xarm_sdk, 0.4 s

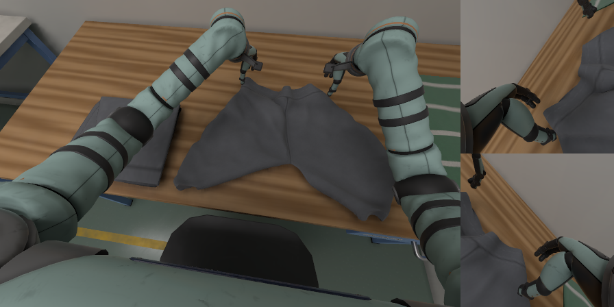R 591 -205 898, 0 0 -100, 100 -2 0, 57, tips 12 5 105, 18 74 105, 3 74 106. L 627 33 874, 0 0 -100, -95 31 0, 54, tips 13 -6 105, 18 -73 105, 3 -73 105. Base. Head 8 55. Camera 152 9 1302, 41 8 -91, 14 -99 -3
right.set_servo_cartesian([591.1, -204.8, 898.0, 179.9, -0.1, 88.9])
right.set_gripper_position(600)
right.move_thumb(12.3, 4.5, 104.7)
right.move_index(18.1, 74.3, 105.5)
right.move_middle(3.4, 73.7, 105.5)
left.set_servo_cartesian([626.7, 33.0, 874.1, -180.0, 0.0, -108.2])
left.set_gripper_position(571)
left.move_thumb(12.8, -6.0, 104.7)
left.move_index(17.8, -73.0, 105.4)
left.move_middle(3.2, -72.5, 105.0)
base.move(0.0, 0.0, 0.0)
head.move(8.0, 55.1)

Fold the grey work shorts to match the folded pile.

right.set_servo_cartesian([591.1, -204.9, 897.4, 179.9, -0.2, 88.9])
right.move_thumb(12.3, 5.0, 104.6)
right.move_index(18.1, 73.6, 105.4)
right.move_middle(3.4, 73.9, 105.6)
left.set_servo_cartesian([634.7, 29.8, 846.4, -179.9, -0.1, -108.2])
left.set_gripper_position(573)
left.move_thumb(12.9, -5.7, 104.7)
left.move_index(17.8, -73.5, 105.4)
left.move_middle(3.1, -72.4, 105.0)
base.move(0.2, 0.0, 0.0)
